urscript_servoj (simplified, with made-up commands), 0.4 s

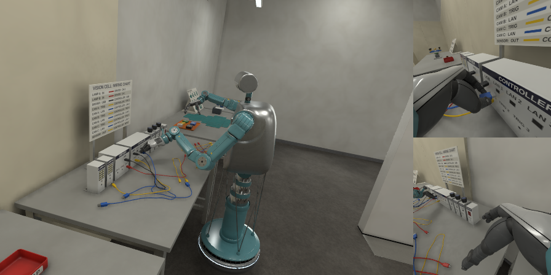R joints 72 68 -53 66 126 -78 -14, 517 -401 232, -23 63 -74, 94 35 0, 96, tips 15 -12 123, 21 106 124, 4 106 125. L joints 35 13 -25 96 -30 -89 104, 619 279 97, 62 1 -78, -20 -96 -18, 3, tips 17 -35 123, 16 -60 125, 6 -45 63. Torso joints 298. Base. Camera 22 1563 694, 16 -94 -31, -97 -22 14
right: servoj([1.2573, 1.1887, -0.9190, 1.1494, 2.1940, -1.3572, -0.2412])
right: rq_move(0)
right: set_thumb([0.015, -0.012, 0.123])
right: set_index([0.021, 0.106, 0.124])
right: set_middle([0.004, 0.106, 0.125])
left: servoj([0.6188, 0.2261, -0.4403, 1.6752, -0.5242, -1.5591, 1.8177])
left: rq_move(248)
left: set_thumb([0.017, -0.035, 0.123])
left: set_index([0.016, -0.060, 0.125])
left: set_middle([0.006, -0.045, 0.063])
set_torso([0.298])
set_base([0.000, 0.000, 0.0000])

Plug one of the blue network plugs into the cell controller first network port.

right: servoj([1.2574, 1.1884, -0.9190, 1.1486, 2.1940, -1.3575, -0.2417])
left: servoj([0.6285, 0.2048, -0.4278, 1.6645, -0.5308, -1.5842, 1.8348])
left: rq_move(255)
left: set_thumb([0.021, -0.066, 0.108])
left: set_index([0.022, -0.028, 0.109])
